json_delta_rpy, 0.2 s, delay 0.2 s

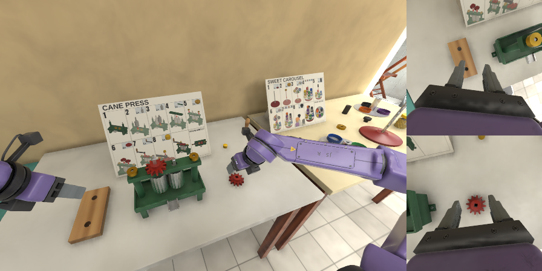R 477 -289 75, 45 1 -89, 2 -100 0, 63. L 467 216 183, 40 -23 -89, -50 -87 0, 42. Base. Camera 132 -28 539, 75 -26 -60, -33 -95 0

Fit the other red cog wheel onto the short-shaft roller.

{"right": {"position": {"x": 0.1, "y": 0.0, "z": -18.7}, "grip": 0.48}}
